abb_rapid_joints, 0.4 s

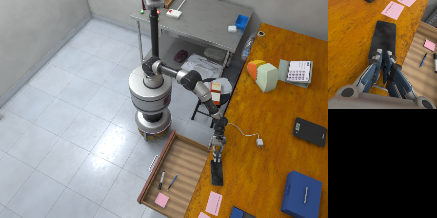R joints 16 64 68 -73 38 -67, 678 -342 852, 28 -69 -66, -94 -34 -4, 10. Torso joints 11. Camera 572 -946 2299, -22 47 -85, 90 44 0
MoveAbsJ [15.9,64.3,68.4,-73.3,37.9,-67.5], vmax, fine, tool0;
g_MoveTo 10.1;
Set_torso [11.3];

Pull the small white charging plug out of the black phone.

MoveAbsJ [21.8,66.2,55.5,-30.6,38.9,-109.9], vmax, fine, tool0;
g_MoveTo 0.3;
